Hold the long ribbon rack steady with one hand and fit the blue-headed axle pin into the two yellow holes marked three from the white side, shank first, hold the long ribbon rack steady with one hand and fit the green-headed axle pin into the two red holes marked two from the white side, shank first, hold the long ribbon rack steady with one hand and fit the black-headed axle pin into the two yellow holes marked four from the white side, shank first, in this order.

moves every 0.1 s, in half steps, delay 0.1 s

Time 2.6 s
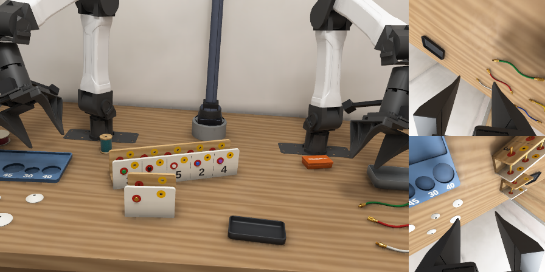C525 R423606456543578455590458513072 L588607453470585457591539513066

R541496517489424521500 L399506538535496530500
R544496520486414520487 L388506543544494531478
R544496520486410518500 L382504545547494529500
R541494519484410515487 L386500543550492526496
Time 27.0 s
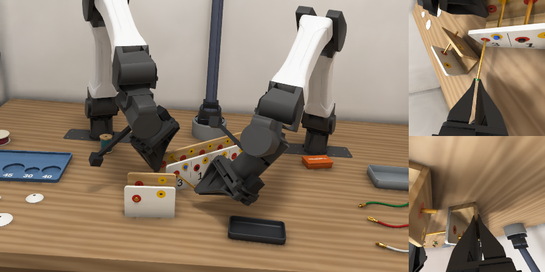C525 R479626466542584535438499579006 L503622440435576493564559549008

L518494502
L530496518503502501500
L549496533504502499500
L565490548504502499500
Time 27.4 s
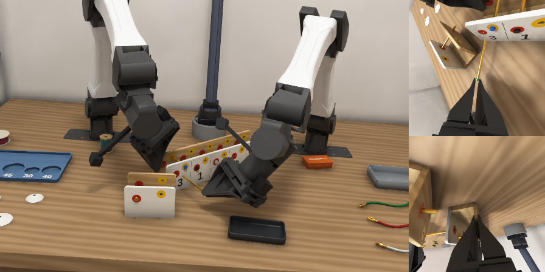C525 R479626466542584535438498579006 L508623440436576494565558549008

L571484557502500499500
L573488564504500499500
L573494569504502499500
L576498570506502498500
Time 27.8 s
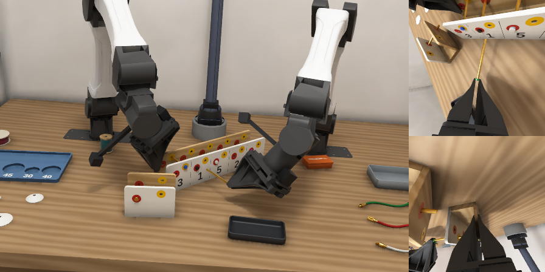C525 R479626466542584535438498579006 L522623450438578495566555551008

L575496568506500498500
L561494560504500499500
L544492554504500499500
L522494541502502499500
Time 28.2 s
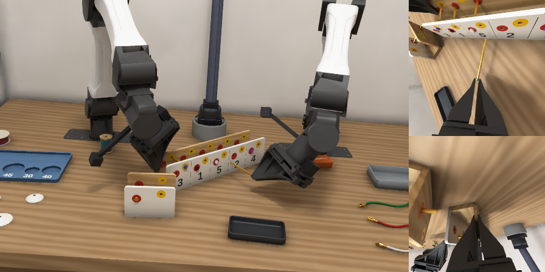C525 R479626466542584535438498579006 L535623461440580496567552552008

L506496528500502500500
L502498516500500500500
L501498513
L500498506
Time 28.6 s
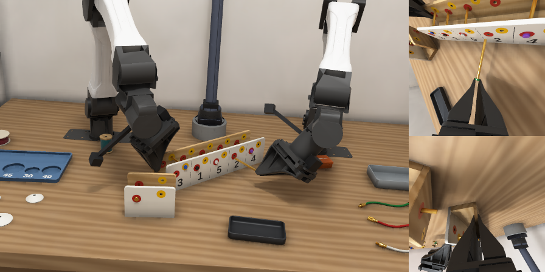C525 R479626466542584535438498579006 L537623465441581497568552552008

L500498504
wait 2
L498498507502500499500
L497500510506498500500
L494498513508500499500
L493498515506502500500
